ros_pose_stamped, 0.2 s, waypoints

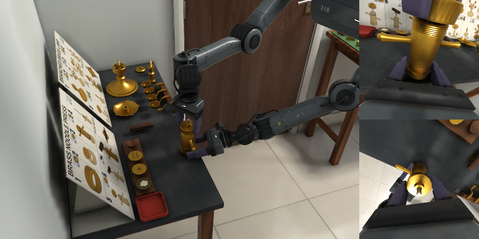R 642 -145 927, 1 -1 -100, 31 -95 1, 59. L 639 -142 818, 82 -51 -26, -53 -85 0, 59. Base. Camera 1206 605 1750, -44 -63 -64, -81 59 -2
right_pose: {position: {x: 0.6417, y: -0.1449, z: 0.9273}, orientation: {x: 0.987, y: 0.158, z: 0.004, w: 0.004}}
right_gripper: {position: 0.0594}
left_pose: {position: {x: 0.6394, y: -0.1418, z: 0.8181}, orientation: {x: 0.764, y: -0.217, z: 0.585, w: 0.166}}
left_gripper: {position: 0.0593}
base: {forward: 0.0000, left: 0.0000, turn_left: 0.000}

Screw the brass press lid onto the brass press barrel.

right_pose: {position: {x: 0.6431, y: -0.1447, z: 0.9183}, orientation: {x: 0.987, y: 0.159, z: 0.006, w: 0.003}}
right_gripper: {position: 0.0496}
left_pose: {position: {x: 0.6403, y: -0.1419, z: 0.8196}, orientation: {x: 0.763, y: -0.216, z: 0.586, w: 0.166}}
left_gripper: {position: 0.0497}
